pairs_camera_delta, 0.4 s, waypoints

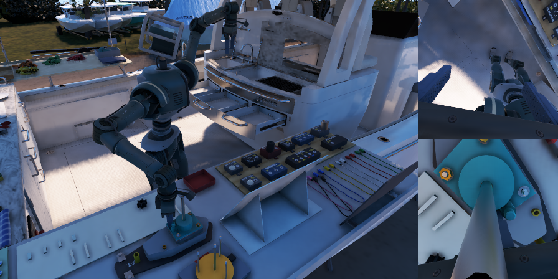R -146 304 1013, 0 86 50, 11 50 -86, 18. L 116 -512 1525, 0 86 51, -31 48 -82, 110. Base. Camera 865, 0 -86 -51

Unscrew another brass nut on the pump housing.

R: position x=+0 y=+0 z=+0 rotation rx=+0.1 ry=+32.7 rz=+19.2 grip=-9 | base forward=+0 left=+0 turn_left=+0.0
